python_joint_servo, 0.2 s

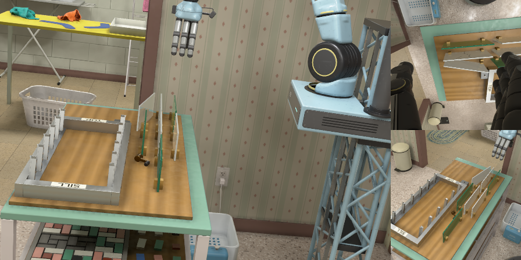R joints 40 19 15 110 -6 52 -111, 583 -262 324, 0 0 -100, 0 100 0, 152, tips 0 -92 176, 30 90 178, 0 90 178, -30 90 178. Torso joints 613. Camera 424 1785 679, 3 -95 -32, -99 -8 13
arm.servo_j([0.690, 0.326, 0.270, 1.926, -0.107, 0.903, -1.938])
arm.gripper.move(0.152)
arm.move_thumb(0.000, -0.092, 0.176)
arm.move_index(0.030, 0.090, 0.178)
arm.move_middle(0.000, 0.090, 0.178)
arm.move_ring(-0.030, 0.090, 0.178)
torso.move(0.613)

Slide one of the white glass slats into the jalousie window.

arm.servo_j([0.689, 0.326, 0.269, 1.927, -0.107, 0.902, -1.932])
arm.move_thumb(0.000, -0.091, 0.176)
arm.move_index(0.030, 0.089, 0.178)
arm.move_middle(0.000, 0.089, 0.178)
arm.move_ring(-0.030, 0.089, 0.178)
